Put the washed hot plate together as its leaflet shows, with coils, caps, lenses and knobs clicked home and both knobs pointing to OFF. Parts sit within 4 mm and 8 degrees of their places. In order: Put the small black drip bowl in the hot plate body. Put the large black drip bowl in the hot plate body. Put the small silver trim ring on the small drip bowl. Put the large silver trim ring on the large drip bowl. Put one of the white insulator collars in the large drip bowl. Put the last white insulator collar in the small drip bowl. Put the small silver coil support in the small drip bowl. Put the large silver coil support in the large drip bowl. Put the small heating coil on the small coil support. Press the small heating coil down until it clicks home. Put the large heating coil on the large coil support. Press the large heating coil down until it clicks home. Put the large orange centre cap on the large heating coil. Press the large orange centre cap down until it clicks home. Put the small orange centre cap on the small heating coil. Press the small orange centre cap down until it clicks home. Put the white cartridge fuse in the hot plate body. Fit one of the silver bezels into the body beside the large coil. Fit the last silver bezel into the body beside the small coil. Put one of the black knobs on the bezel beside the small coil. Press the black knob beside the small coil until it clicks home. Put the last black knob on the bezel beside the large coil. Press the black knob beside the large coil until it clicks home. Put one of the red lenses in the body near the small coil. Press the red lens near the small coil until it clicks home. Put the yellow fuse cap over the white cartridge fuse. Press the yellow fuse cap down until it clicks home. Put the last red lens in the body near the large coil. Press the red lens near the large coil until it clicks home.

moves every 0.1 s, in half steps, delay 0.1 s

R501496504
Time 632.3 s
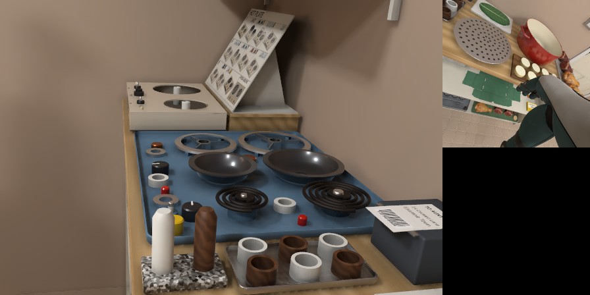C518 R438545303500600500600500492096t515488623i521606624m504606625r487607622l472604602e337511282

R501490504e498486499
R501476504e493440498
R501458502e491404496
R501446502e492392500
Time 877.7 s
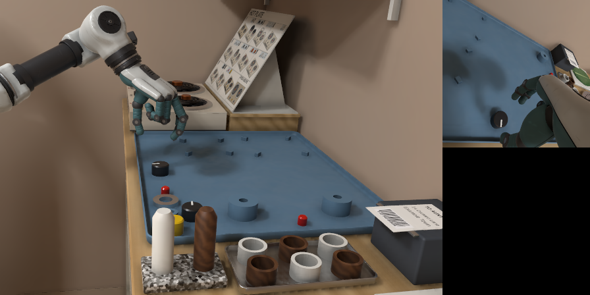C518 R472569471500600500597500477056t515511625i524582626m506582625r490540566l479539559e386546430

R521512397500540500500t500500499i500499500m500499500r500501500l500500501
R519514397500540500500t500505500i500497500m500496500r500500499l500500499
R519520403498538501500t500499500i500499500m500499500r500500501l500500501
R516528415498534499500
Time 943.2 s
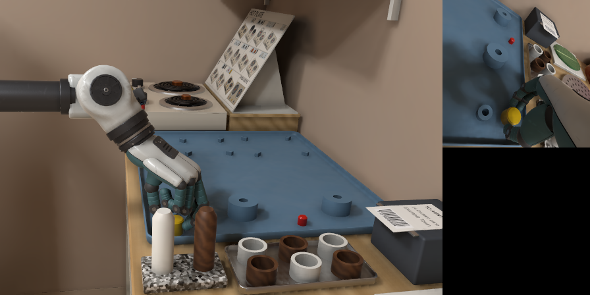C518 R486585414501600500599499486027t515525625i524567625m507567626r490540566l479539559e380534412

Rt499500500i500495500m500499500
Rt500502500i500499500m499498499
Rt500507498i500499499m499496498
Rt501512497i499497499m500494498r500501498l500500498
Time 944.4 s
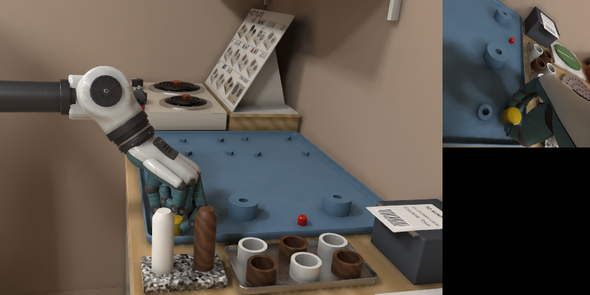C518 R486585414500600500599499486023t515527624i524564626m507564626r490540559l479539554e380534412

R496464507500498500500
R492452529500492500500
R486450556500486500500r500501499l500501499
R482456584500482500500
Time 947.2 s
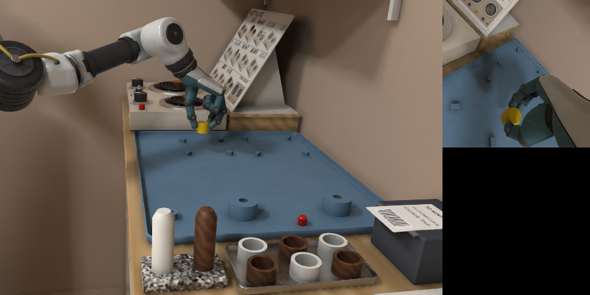C518 R493572510501600500591499541023t515527624i524564626m507564626r490542556l478542551e408539450

hold
hold
hold
hold
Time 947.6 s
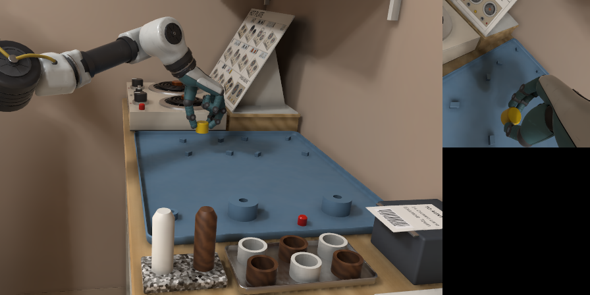C518 R493572510501600500591499541023t515527624i524564626m507564626r490542556l478542551e408539451

hold
R488492516500498500500
R477486536500494500500
R461478561500488500500
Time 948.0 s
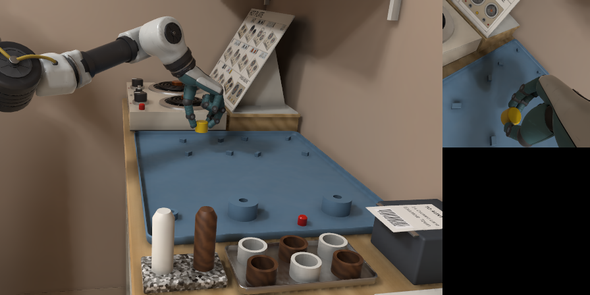C518 R492571513501600500591499542023t515527624i524564626m507564626r490542556l478542551e408541453

R449474578500482500500
R443472593500480500500t501509498i499495498m500495498r500501500
R440470598500478500500
R438468600500476500500
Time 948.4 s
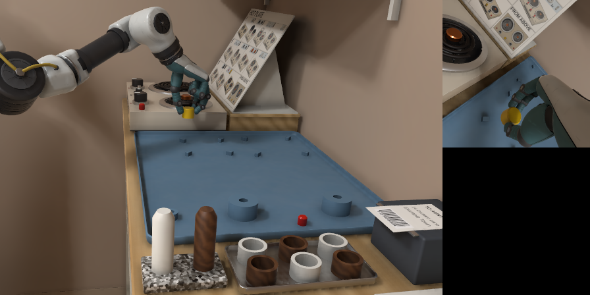C518 R481566530501600500584499554023t515526624i524564625m507564626r490543556l478542551e404546467

R438468600502476499500
R437468601502476499500
R438468598500478500500
R438470598500478500500
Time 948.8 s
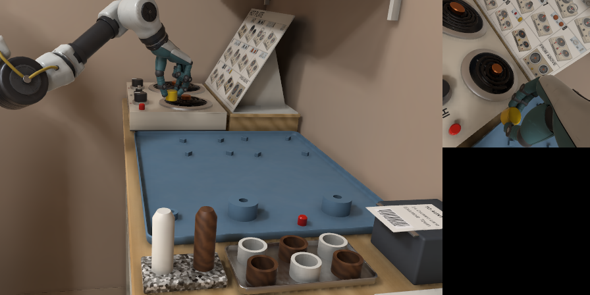C518 R469561550501600501574499567023t516526624i524564625m507564626r490543556l478542551e398549486

R437470601500478500500
R438472598500478500500
R436474599502476499500
R436478599502476499500
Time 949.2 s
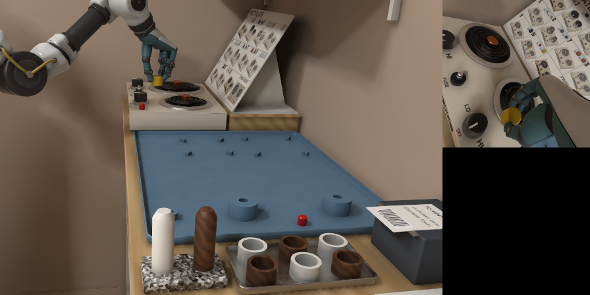C518 R456556570501600501563499578023t516526624i524564625m507564626r490543556l478542551e389547505

R438486598502478499500
R441500595500478500500
R448516583500480500500
R464530556500486500500
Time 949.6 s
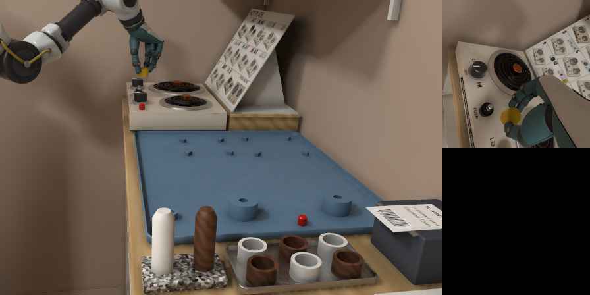C518 R445556588500600501550499586023t516526624i524564625m507564626r490543556l478542551e381542519

R480534526502492499500
R493524506
hold
R498498499
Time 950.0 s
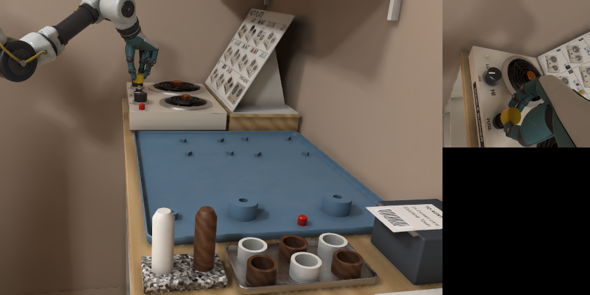C518 R443561592500600502547498588023t516526624i524564625m507564626r490543556l478542551e379543519

hold
hold
hold
R498506501498500499500
R498514501496500495500
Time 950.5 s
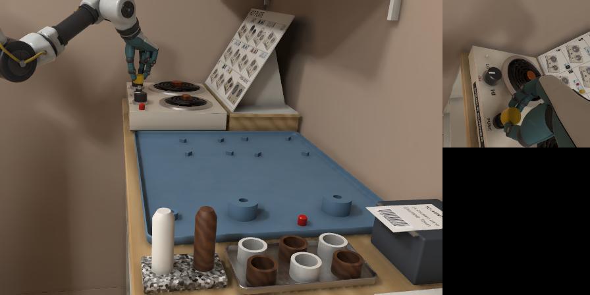C518 R443562592500600502547498588023t516526624i524564625m507564626r490543556l478542551e379543519

R496516501
R496512501
R498510499
R498508499
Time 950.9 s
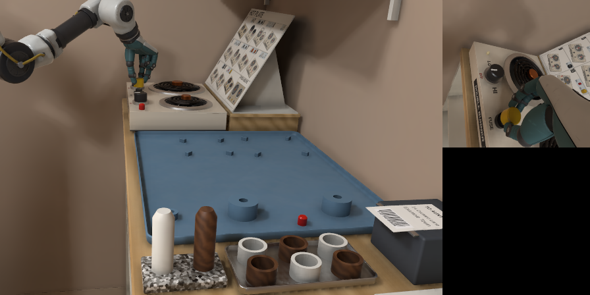C518 R443565592503600500547499588023t516526624i524564625m507564626r490543556l478542551e377544519

R498508499
R498508501
hold
R498500499
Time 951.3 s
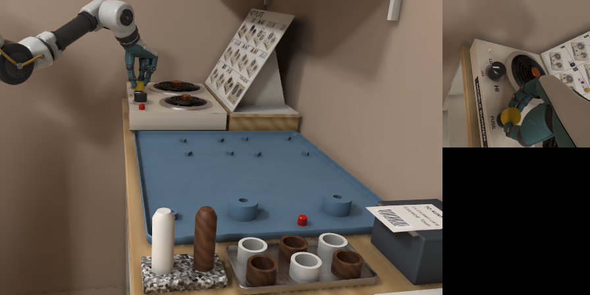C518 R443567592503600500547498588023t516526624i524564625m507564625r490543556l478542551e377544518

hold
hold
hold
Rt500505499i499498499m500498499
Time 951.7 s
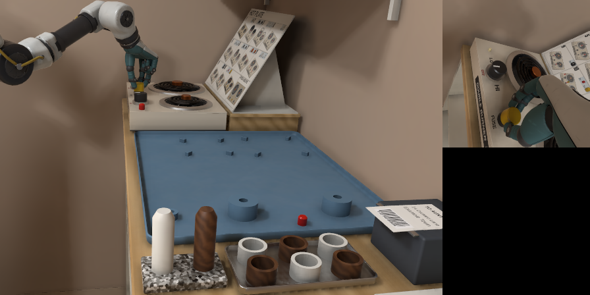C518 R443568592503600500547498588023t516526624i524564625m507564625r490543556l478542551e377544518

Rt500501500i500499500m500499500
Rt500498500i500502500m500502500
Rt500496500i500504500m500504500
Rt500494500i500507500m500508500r500499502l500499501
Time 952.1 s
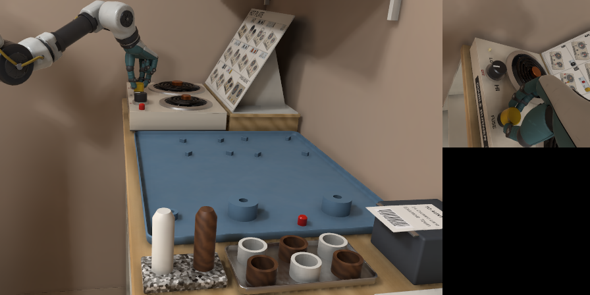C518 R443568592503600500547498588027t515524625i524566625m507567626r490543556l478542551e377544518

Rt500496500i500506500m500507500r500500504l500500503
Rt500499500m500504500r500499504l500499503
Rr500498506l501498506
Rr500498505
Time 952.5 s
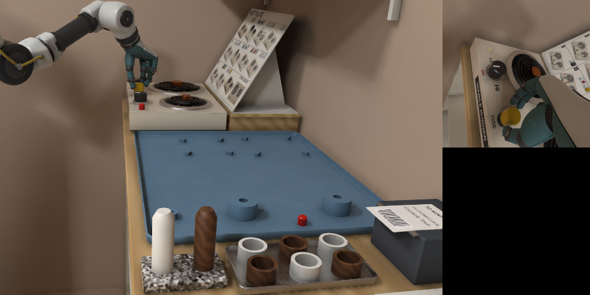C518 R443568592503600500547498588037t515521625i524572625m507573626r490541561l478540555e377544518

Rr500499504l500500503
R498490501r500500502l500500502
R498482501m499499500r500500502
R496474499
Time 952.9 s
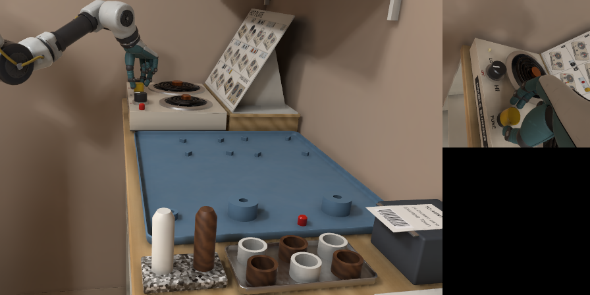C518 R443566592503600500547498588036t515521625i524572625m507573626r490540565l478539559e378544519

R495472495498500501500
R490474486499500502500
R484484473499502504500
R481494470
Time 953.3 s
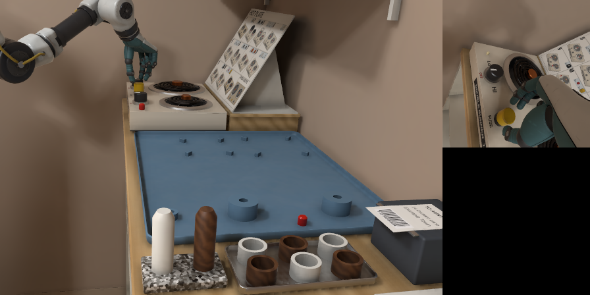C518 R441562589501600500548500588036t515521625i524572625m506572626r490540566l478539559e377544518

R485502477
R490506488
R495510495
R498508499
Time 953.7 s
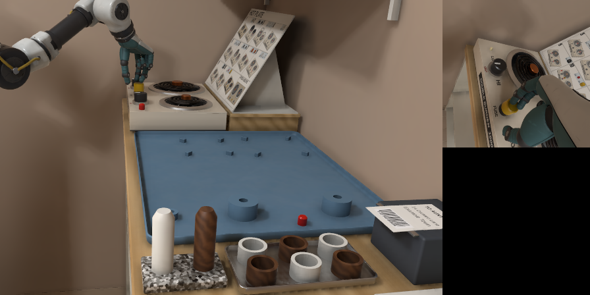C518 R440564586500600500548500588036t515521625i524572625m506572626r490540566l478539559e376547516

hold
hold
R498512499m501501500
R498522499
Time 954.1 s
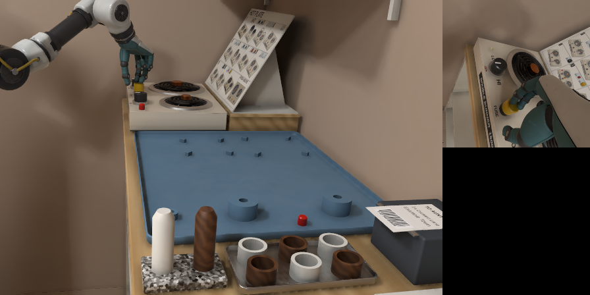C518 R440564586501600501548499588035t515521625i524571625m506571625r490540566l478539559e376547515

R496532499i500501501
R495542497m500503501
R495548497
R497550497i499503502m500504502
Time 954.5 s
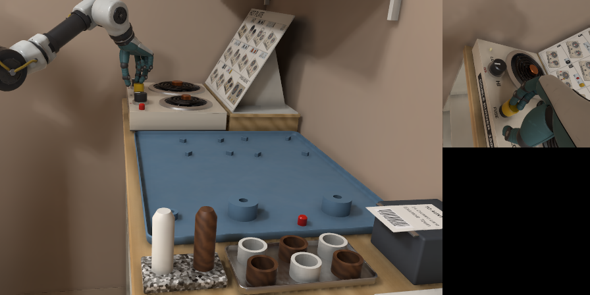C518 R440565587503600504548495588034t515521625i524570624m506570624r490540566l478539559e376548515

R497550497i500504502m500505502
R496548495
R496536495i500506503m501506503
R496520495m501507503
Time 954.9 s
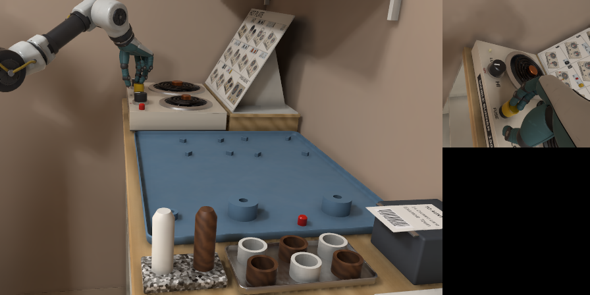C518 R440565587503600505548495588034t515521625i524570625m506570624r490540566l478539559e376548514

R497508497i500506502
R498500499i500506501
R496500499
hold
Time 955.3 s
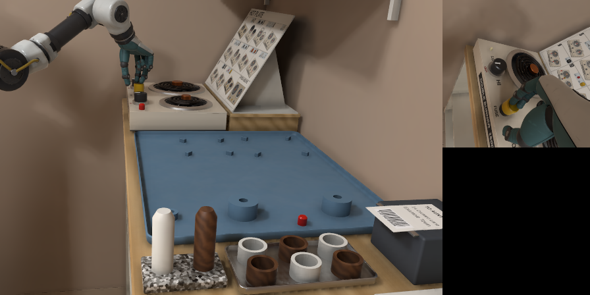C518 R440564586501600501548499588038t515521625i524574627m507574626r490540566l478539559e376547515

Ri500503500
Rm499502501
Ri500502499m499502500
R498498501m499501500
R498490501i500499499
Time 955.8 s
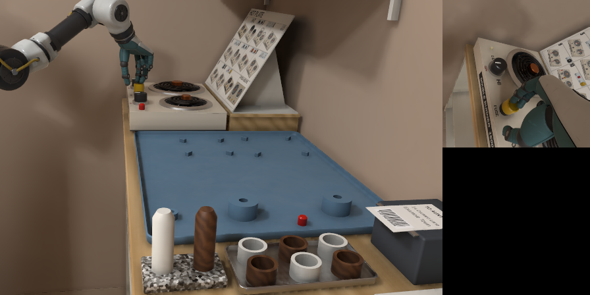C518 R440564586501600500548499588039t515521625i524576626m506575626r490540566l478539559e376547516

R499478498t500506499i500496499m500497499l501500500
R501466496500502500500t501522494i499488498m500488496r500500498l501500499
R509462481500506500500t504538485i498480495m500479492r500500497l501500497
R523464463500510500500t500501500i500499500m500498500r500500501l500500501
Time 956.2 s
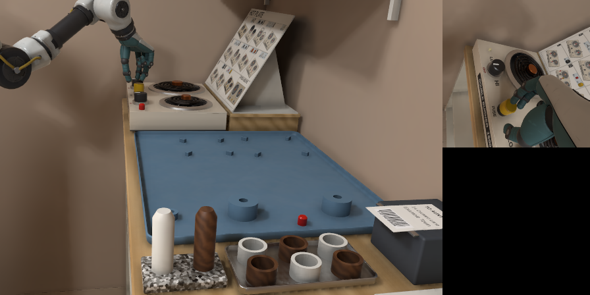C518 R440560586500600500549500587018t516534622i523568624m506567624r490540565l479539559e378546516

R538474442500516500500t498483505i501506502m500506503r500500502
R549486428500520500500r500500502l500500502
R551494423500520500500t499488503
R547496429500518500500
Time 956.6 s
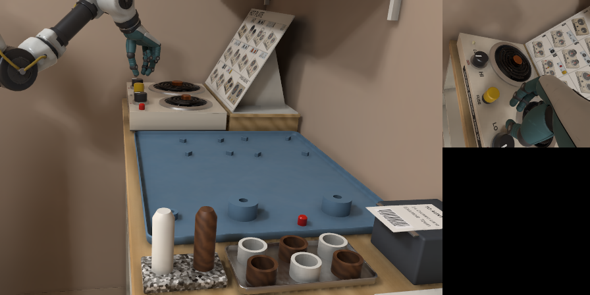C518 R450556572500600500560500580028t515526624i523569625m506569625r490540566l479539560e385548508

R538500442500514500500
R526498458500510500500
R515498473
hold
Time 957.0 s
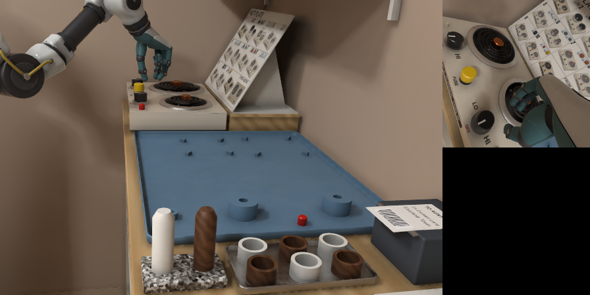C518 R457556563500600500565500576030t515524625i523570625m506569625r490540566l479539560e391549499

hold
hold
B500498499
B500491495
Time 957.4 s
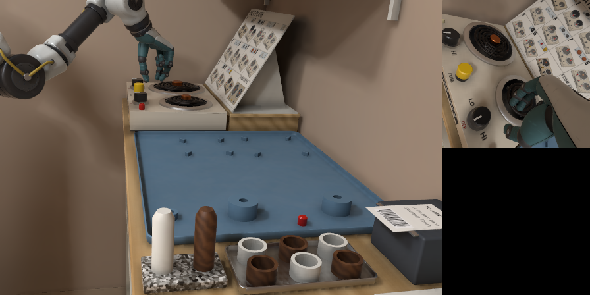C518 R457557562500600500565500576030t515524625i524570625m506569625r490540566l479539560e391549499

B499481490
B499471485
B499464480
B498458477
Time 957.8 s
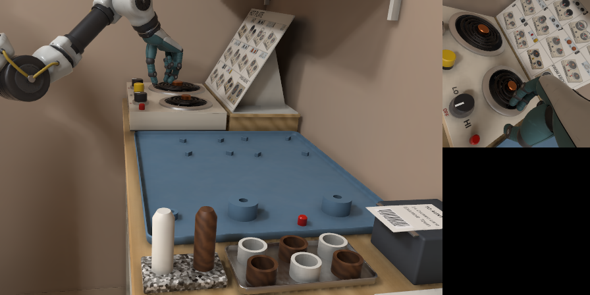C518 R469556549500600500569500573030t515524625i524570625m506569625r490540566l479539560e400549488

B498454475
B498453475
B498455476
B498459477
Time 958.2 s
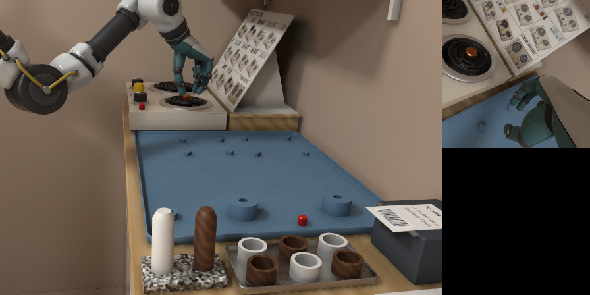C518 R489557522500600500574500567030t515524625i524570625m506569625r490540566l479539560e415549468

B498465480
B498471484
B499480490
B500490495
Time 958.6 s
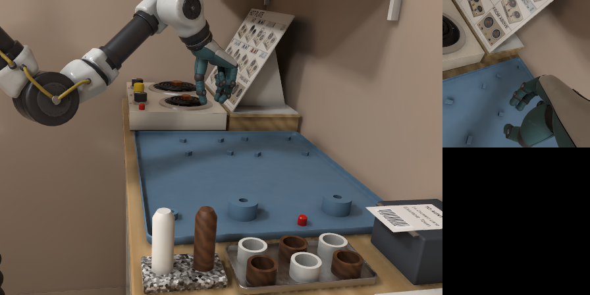C518 R499557505500600500577500563030t515524625i524570625m506569625r490540566l479539560e423549455

hold
hold
hold
hold
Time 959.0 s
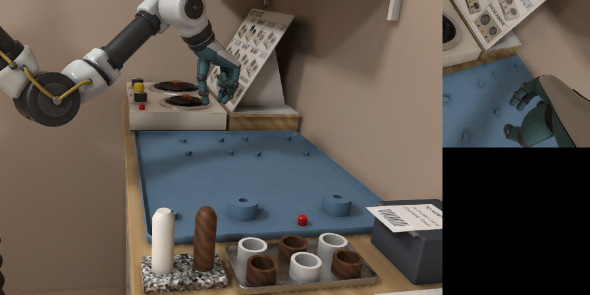C518 R499556506500600500577500563030t515524625i524570625m506569625r490540566l479539560e423549455

hold
hold
hold
hold
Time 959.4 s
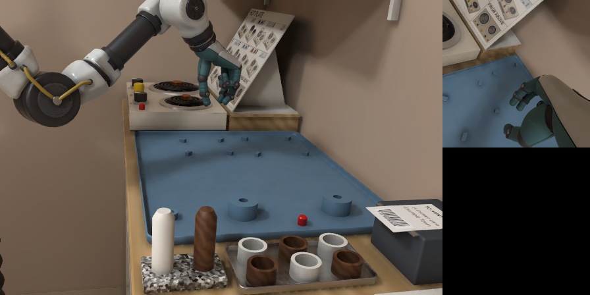C518 R500557505500600500577500563030t515524625i524570625m506569625r490540566l479539560e423549454

R498496499
R505500486500502500500
R514504467500506500500
R524508446500512500500
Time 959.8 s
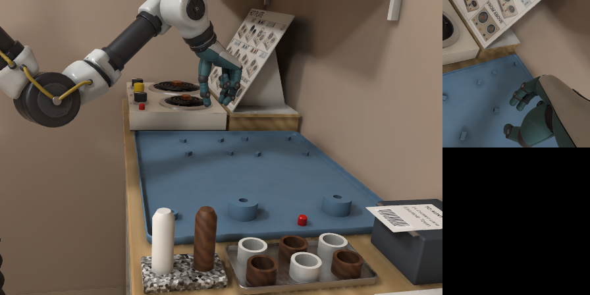C518 R501557502500600500578500562030t515524625i524570625m506569625r490540566l479539560e425549451

R532510427500516500500
R538514413500520500500
R540516406500522500500
R542516405499522498500
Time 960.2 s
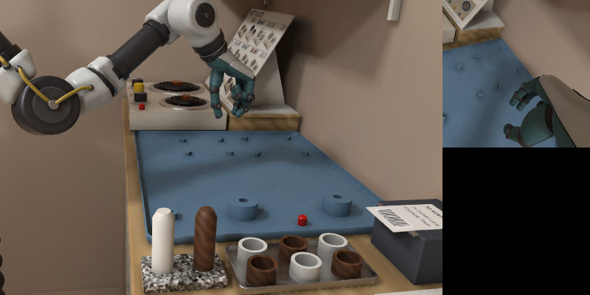C518 R509561486500600500586500551030t515524625i524570625m506569625r490540566l479539560e429549435

R544516405499524498500
R544516405500524500500
R544516405500524500500
R544514403500522500500
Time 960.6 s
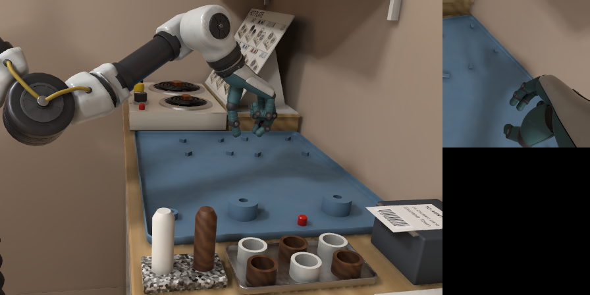C518 R519564467500600500593500537030t515524625i524570625m506569625r490540566l479539560e432545418

R544516403499522498500
R544516403499524498500
R544518403500524500500
R544518403500524500500
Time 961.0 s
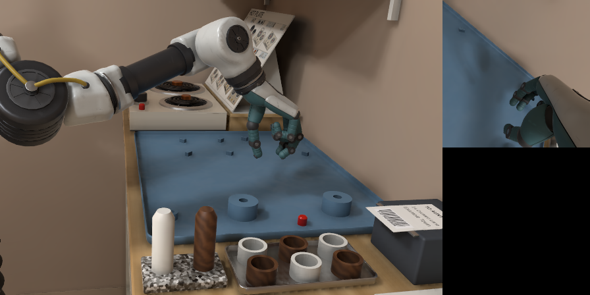C518 R528569447500600500598500521030t515524625i524570625m506569625r490540566l479539560e435538406

R543520407499522498500
R539526415499522498500
R532530427500518500500
R520532453500514500500
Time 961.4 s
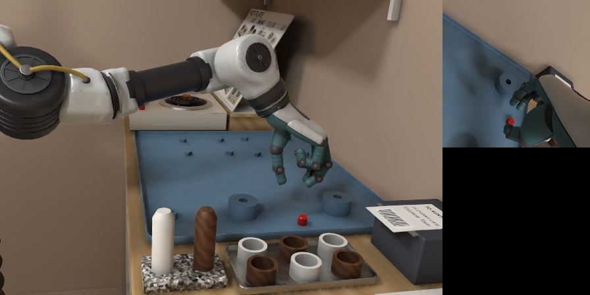C518 R537574430500600501600500507030t515524625i524570625m506569625r490540566l479539560e436534401

R510530476498508499500
R502518493
hold
hold
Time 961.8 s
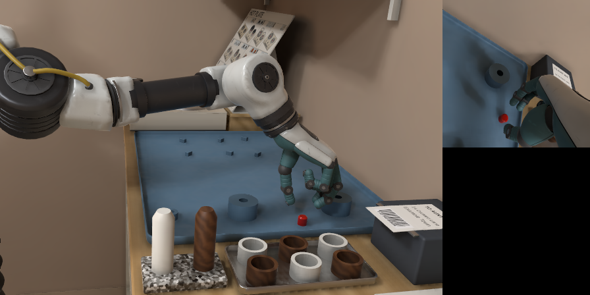C518 R539579426500600500600500503030t515524625i524570625m506569625r490540566l479539560e436535403

R496498501
hold
R496504501
R496516501
R498524501
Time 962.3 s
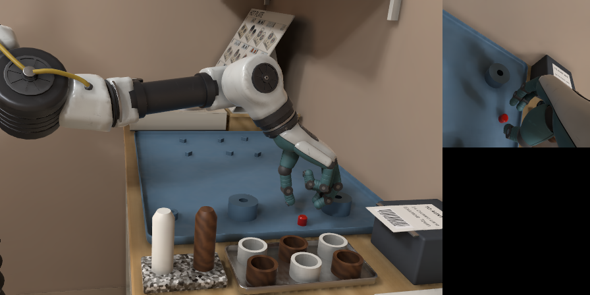C518 R539580426500600500600500503030t515524625i524570625m506569625r490540566l479539560e436536404

R498526501
R498520501t500506500i500495500m500496500
R496518501
R496510501t500506500i500495500m500495500
